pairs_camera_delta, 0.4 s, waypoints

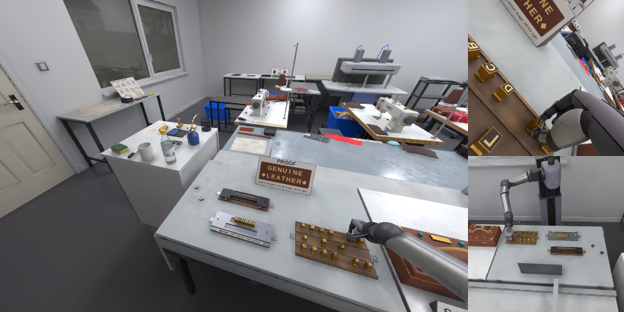R 469 321 658, 0 83 56, 30 -54 79, 5, tips 12 27 105, 13 51 105, 5 37 62, -9 34 55. Base. Camera 671, 0 -82 -57

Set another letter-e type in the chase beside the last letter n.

position x=+0 y=-7 z=-5 rotation rx=+0.0 ry=-0.2 rz=-0.1 grip=-5 thumb thumb_x=+1 thumb_y=+11 thumb_z=-3 index index_x=+1 index_y=-9 index_z=-3 middle middle_x=+0 middle_y=+0 middle_z=-5 ring ring_x=+0 ring_y=+0 ring_z=-4 | base forward=+0 left=+0 turn_left=+0.0
